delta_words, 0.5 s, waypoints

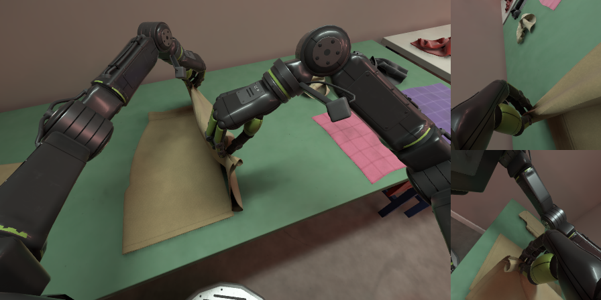R 3 324 265, -22 97 -4, -94 -23 -26, 0, tips 16 41 123, 21 56 126, 4 54 125, -13 50 122, -28 52 109. L -113 431 637, -20 95 24, -84 -4 -54, 3, tips 15 -39 123, 22 -57 126, 3 -56 125, -13 -51 121, -27 -52 109. Base. Head 6 51. Camera 1376, 0 78 63, 100 0 0

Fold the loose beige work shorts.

R right 17 up 1 away 5 tipaway 0t501513495i499491497m500497499r500500500l500500500 L right 18 away 5 tipaway 0 close 3t502486495i499511496m500504498r500499500l500500500 B494516502 E500500
